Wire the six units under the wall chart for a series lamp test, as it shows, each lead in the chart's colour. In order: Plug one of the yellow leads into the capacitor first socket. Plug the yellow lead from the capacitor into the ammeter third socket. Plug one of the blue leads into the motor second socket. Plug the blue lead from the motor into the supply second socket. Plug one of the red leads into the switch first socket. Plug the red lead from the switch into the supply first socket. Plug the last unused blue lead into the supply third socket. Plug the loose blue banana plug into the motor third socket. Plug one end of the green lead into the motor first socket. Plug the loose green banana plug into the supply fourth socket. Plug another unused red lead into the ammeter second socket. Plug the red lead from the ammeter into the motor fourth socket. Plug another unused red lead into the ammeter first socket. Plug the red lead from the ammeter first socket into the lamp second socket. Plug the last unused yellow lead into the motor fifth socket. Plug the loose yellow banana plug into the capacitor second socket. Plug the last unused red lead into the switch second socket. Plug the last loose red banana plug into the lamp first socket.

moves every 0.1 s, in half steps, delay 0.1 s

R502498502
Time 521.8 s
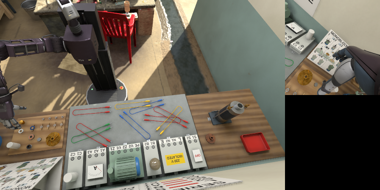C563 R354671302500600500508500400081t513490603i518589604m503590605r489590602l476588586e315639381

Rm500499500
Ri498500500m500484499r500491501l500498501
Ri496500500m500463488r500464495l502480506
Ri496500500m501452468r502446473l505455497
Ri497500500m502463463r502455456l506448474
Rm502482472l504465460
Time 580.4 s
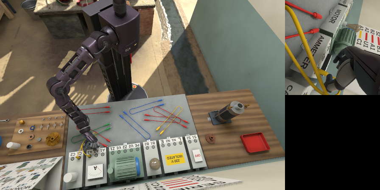C563 R426734271483544412598497479021t513516590i514562592m505537562r492534555l482533550e400651336

R549482572555470518500
R564488583559466519500
R574496591559466519500
R578504595557468520500
R580510589553470518500
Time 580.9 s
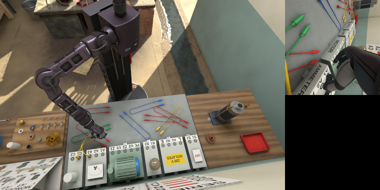C563 R440732293494580441598516512021t513516590i514562592m505537562r492534556l482533550e395635338

R578512583549472516500
R580518581549474514500
R584526584551472516500e545556470
R582534582557468518500e564570463
R575538571559466519500e584578460
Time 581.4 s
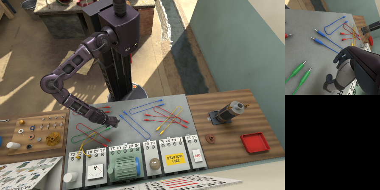C563 R460738315490597479588518544021t513516590i514562592m505537562r492534556l482533550e404647332

R563542559561466519500
R550540544557468520500
R533534531547474516500
R519522519531482511500
R508512510518490505500
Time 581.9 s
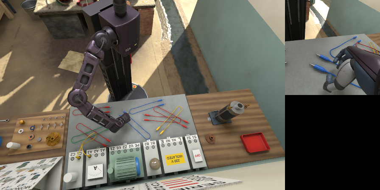C563 R472747328476595519572504570021t513516590i514562592m505537562r492534556l482533550e424663327

hold
hold
hold
R500500502
hold
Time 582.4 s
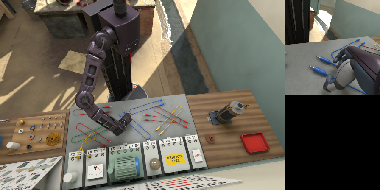C563 R473748329473593526568500573021t513516590i514562592m505537562r492534556l482533550e429666327

R498502502
hold
R500500502500500502500
hold
hold
hold
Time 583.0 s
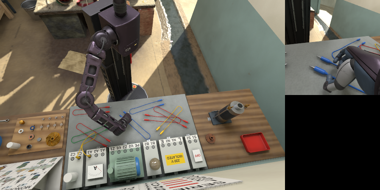C563 R472749329472593526569500573021t513516590i514562592m505537562r492534556l482533550e429666327

R492508508498498500500t501505500i501495500
R483518515498496500500
R479526519500496498500i501495500
R481528517500496498500i500495500
R487524513t500502500i500495500
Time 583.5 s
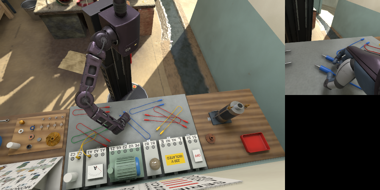C563 R469753332472593525567500575013t514521590i515557592m505537562r492534556l482533550e428668328

R492518508t499498500i500495500
R498512504t500496500i501495500
R500508502t500496500i501495500
Rt500498500i501495500
Ri501495500
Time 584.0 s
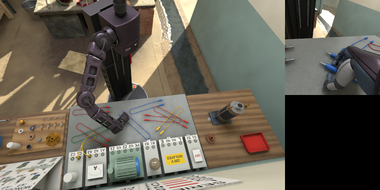C563 R468757333472593524566500575012t514518590i516549592m505537562r492534556l482533550e429670329

Ri500495500
Ri500495500
Rt500503500i500497499
Rt501513497i502490493m500500498r500500498l500500499
Rt502522491i504483486m500500497l500500498
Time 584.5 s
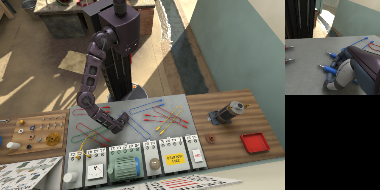C563 R468757333472593524566500575006t514521590i516543591m505537562r492534555l482533550e429670329

Rt503524489i505482485r500500497l501500498
Rt502521489i504482485m500500497l501500498
Rt503522488i505479483m500500497r500500498l501500498
Rt503522487i506479481r500500498
R502498502i506478480m500500497r500500498l500500498
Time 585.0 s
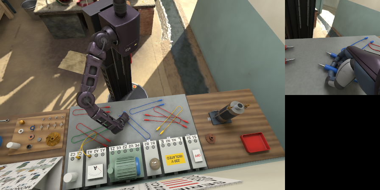C563 R468757333472593524566500575002t514526591i516543592m506537557r492534552l483533547e428670329

Rt504524483i507476476r500500498l500500498
Rm500500498r500500498
Rm500500498r500500498l500501498
Rr500500498
hold
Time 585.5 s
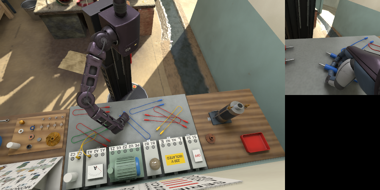C563 R468756333472593524566500575001t514527591i516544592m506537554r492534549l482534544e428670329

Ri507475475m500501499r499501499l500501499
R502494502
R500484502
R500470502498500498500
R500456498492504490500r500501499l500501500
R502444494483510481500
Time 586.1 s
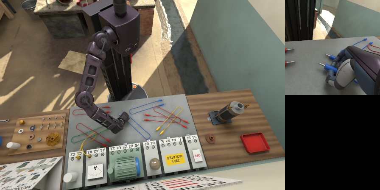C563 R468752333474594523566500575002t514527591i516544592m506538553r491535548l482535543e424666328

R503436484475516471500
R509434470464520462500
R514438453458524458500
R519442439454526458500
R525448427452528462500
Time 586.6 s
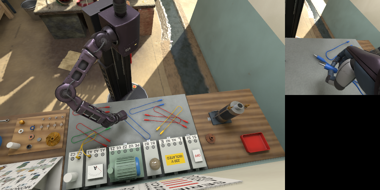C563 R471737324505600496578499563002t514527591i516544592m506538553r491535547l482535543e406650331

R530454415450530464500
R536462406451532470500
R536470404449532474500
R538478404449534478500
R540486404447538482500
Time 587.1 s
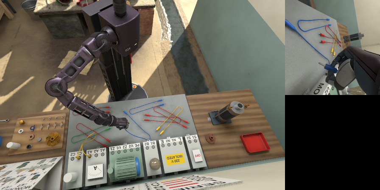C563 R479726299524583450591498540002t514527591i516544592m506538553r491535547l482535543e403647333

R542492406447540486500
R540500412448544492500e559538473
R535512424450544496500
R529518439454544498500
R520522459462536502500
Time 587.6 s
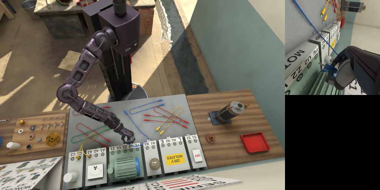C563 R487725275505551414600500505002t514527591i516544592m506538553r491535547l482535543e417658327

R513518477474526503500
R508510492484516501500
hold
R504502502498502500500
hold
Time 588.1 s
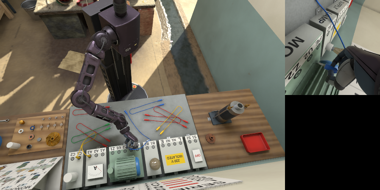C563 R489727270489535407599499488002t514527591i516544592m506538553r491535547l482535543e424665328

hold
hold
R500502502
R500508500500502496500
R500516500500502494500
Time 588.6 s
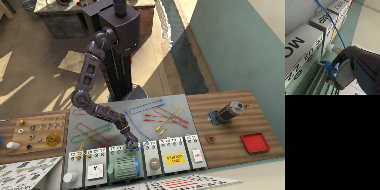C563 R489728270489535407599499488002t514527591i516544592m506538553r491535547l482535543e424665328

R500522502500502492500
R500520502500502494500
R500514502500504496500
R502510502500502498500t503522484i507474474r500501499
R502508502
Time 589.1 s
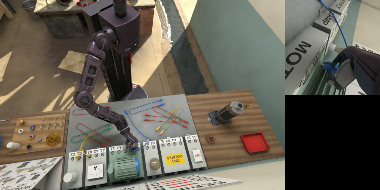C563 R489733270489536407599494486002t514527591i516544592m506538553r491535547l482535543e426669329

R500506500
R500504500
hold
hold
R500500502
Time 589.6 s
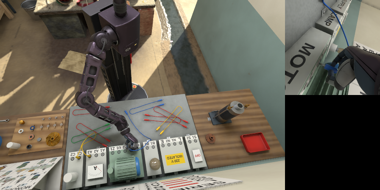C563 R489734269489536407599494485002t514527591i516544592m506538553r491536547l482535543e427670329

hold
hold
hold
R502502504
R500506506
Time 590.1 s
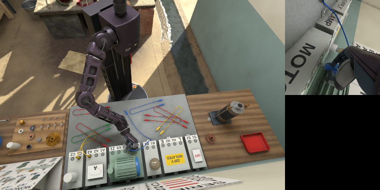C563 R489735269489536407599494485002t514527591i516545592m506538553r491536547l482535543e427670329

R500512506502500500500
R498518506504500500500
R496524504506500500500
R492526502506500500500i507474473
R490526504506500500500
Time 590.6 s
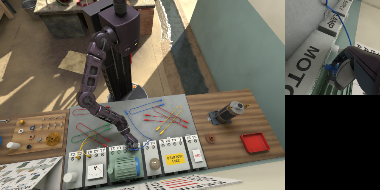C563 R489737270489538408599493485001t513528590i516545592m506538553r491536547l482535543e428672330

R490528504506500502500
R492526502t506522484i507473476
hold
R494516504
hold
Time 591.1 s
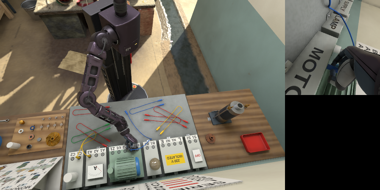C563 R488739270489540409599493485000t511529589i515547592m506538553r491536547l482535543e429672330

hold
hold
R498506504t503512494i503483490
R500498502500500500500t501500500i500499500
R500498502t500498500i500502500
R500500502t500496499i499504499
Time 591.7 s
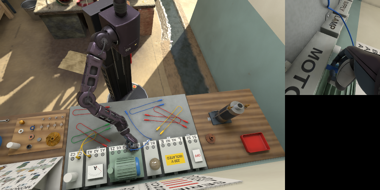C563 R488739270489540409599493485003t511528590i515549593m506538553r491536547l482535543e428672330

R500500506t500491500i499511499m500499502r500500501l500500501
R501498512t501485500i498516498m500500505r500497503l500498504
R503494520500498500500t501491501i498513499m500500505r500499504l500499503e496490496
R503490530504496500500t501496501i499505500m500500505r500498506l501498505
R502484542514490497500t501500501m500500504l500500503
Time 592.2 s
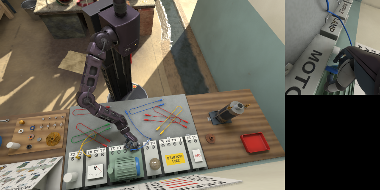C563 R489738274490541409599493486023t512515590i513564591m506537558r492535551l482534546e427670330

R500478554528480495500m500499504r500499504l500500501
R495472566542472492500i500499500l500500501
R491470578552466492500r500500502l501499502
R488476593560462493500
R485486603564462499500
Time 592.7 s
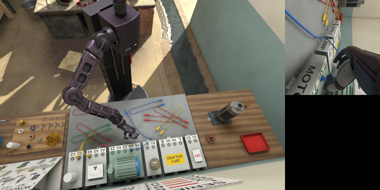C563 R488733292513571431599489507021t513516591i514563592m506536562r492534555l482533550e412657329

R483496609564464505500
R481506609564466509500
R483516607567466515500
R484524601565468521500e525488481
R488532587563470529500
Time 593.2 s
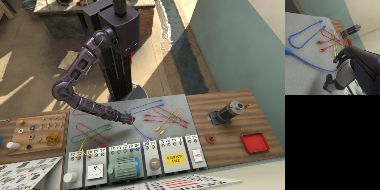C563 R483737321517597485595488530021t513516591i514563592m506536562r492534556l482533550e410648328

R487538575560470535500
R492538554554474538500
R496538538546478536500
R501528522533484529500
R501518512521488519500
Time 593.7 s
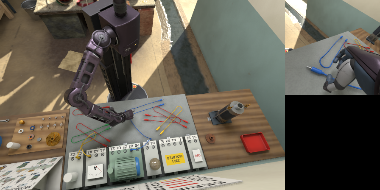C563 R480746335486595529588499547021t513516591i514562592m506536562r492534556l482533550e426655323

R500508506
R500504504502498504500
hold
hold
hold
R496508508500496498500t501505500i501495500
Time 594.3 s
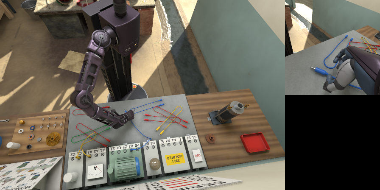C563 R479747336481593533587501549021t513516591i514562592m506536562r492534556l482533550e430656322

R491518516498494498500
R487526521498492498500i501495500
R489528521498492498500i500495500
R493526514498494498500t500502500i500495500
R494520510500496500500t500498500i501495500
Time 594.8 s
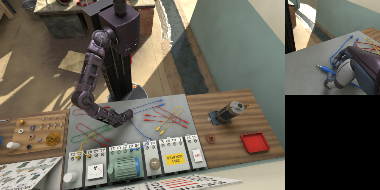C563 R477753340481593530584500554012t514521591i514555592m506536562r492534556l482533550e430660324

R498512504t500496500i501495500
R500508502i501495500
Ri500495500
Ri500495500
Ri501495500
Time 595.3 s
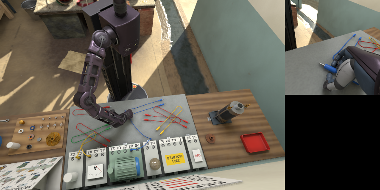C563 R476756340480593531583499555012t514517591i515548592m506536562r492534556l482533550e431662324

Ri501495500
Rt500504499i500497498
Rt501514496i502490493m500500498r500500498l500500498
Rt500505500i500499500m499500500r500501500l500501500
Ri500501501r500501500l500500501
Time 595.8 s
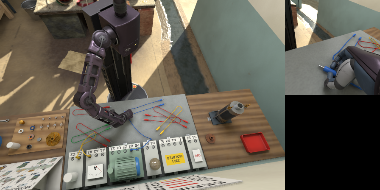C563 R476755340480593531584500555005t514522591i516543590m506536561r492534555l482533549e431662324

Rt501511495i502491494m499500500r500500499l500500499
Rt502520489i504482484m500500498r500500497l500500498
Rt503526484i506478478l501500498
R500498504t503525483m501500497r500500498l501500498
R502496504t504528479i506476478m500500497r500500498l501500498
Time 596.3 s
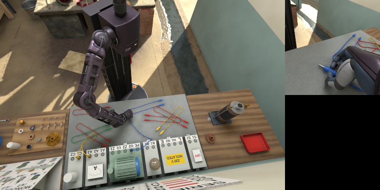C563 R476755340480593530583500555000t515529591i518534583m505536559r492534553l482533548e431661324

R500486502498500498500t504527480i502487493r500500498
R500472502t504521486i499498507m500500497r500500498l500500498
R500460500494502492500t504518488i499501507r500500498l500500498
R500470500494502492500t502500499i497512511m500500498r500501498
Rt503495501i497515511m500500501r500501501l500500501
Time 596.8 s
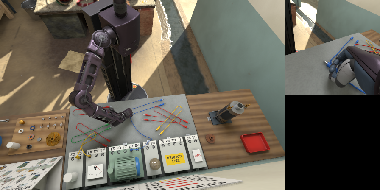C563 R476749340485595527584498554000t512536590i519528581m505536556r492534550l482533545e426656323

Rm500500504r500500503l500500503
Rt503497500m500500505r500500504l500500504
Rm500500504r500499504l500500503
Rt503499499r500500502
R504498498t503496499i497515509m500500502l500500501
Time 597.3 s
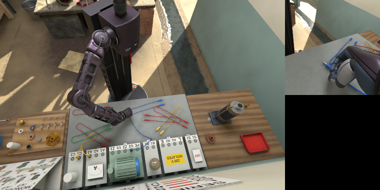C563 R476749340485595527584498554000t511533591i518531583m505536561r492534554l482533549e426656323

R508496494502500502500t503489500i496524510r500500501l500500501
R511492487502498506500t503485500i496528509
R513492483504498506500t502488499i497522504
R513492485504500506500
R511494487502500504500
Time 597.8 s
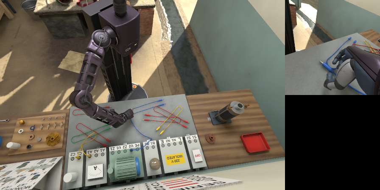C563 R479747337481594530584499555019t514518591i514561592m505536562r492534555l482533550e430656322

hold
hold
hold
R494488502500502500500
R484474499500504500500
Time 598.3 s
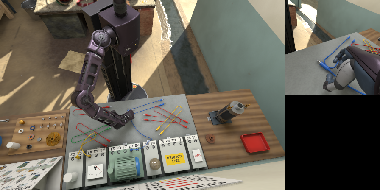C563 R479746336480593530584500555020t514517591i514562592m505536562r492534555l482533550e430656322

R464456496498508500500
R442444495498510500500
R420438494498510500500
R403438490500512500500
R395444489500512498500
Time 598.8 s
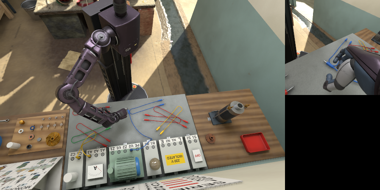C563 R463733333483594530588501547020t514517591i514562592m505536562r492534555l482533550e411644327

R391448487498510498500
R389456487498510500500
R389462487500510500500
R397472489500512500500
R409480488498512500500
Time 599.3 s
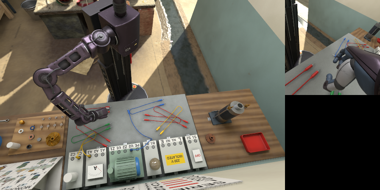C563 R434722330488595530593500538020t514517591i514562592m505536562r492534555l482533550e391634341

R434488491498510500500
R458494496500508500500
R482498499500504502500
R496500500500502502500
hold
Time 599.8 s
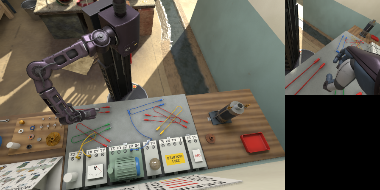C563 R424720328490595530595500532020t514517591i514562592m505536562r492534555l482533550e388632346

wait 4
R504500500
hold
hold
hold
B502503500
